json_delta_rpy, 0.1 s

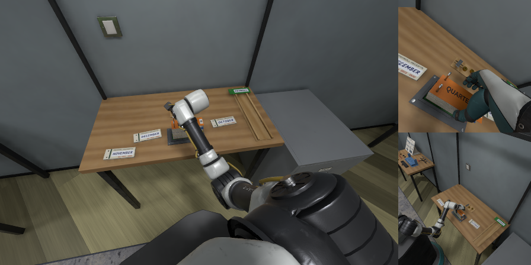R 545 -311 101, 1 7 -100, 93 -37 -2, 68, tips 15 5 125, 21 88 126, 4 88 126, -13 89 122, -28 90 108. Base. Head -34 49. Camera 70 -48 662, 52 -37 -77, -56 -83 1

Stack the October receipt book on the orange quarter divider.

{"arm": {"position": {"x": -2.8, "y": -15.1, "z": 2.5}, "rotation": {"roll": -0.2, "pitch": 0.1, "yaw": 0.2}}}
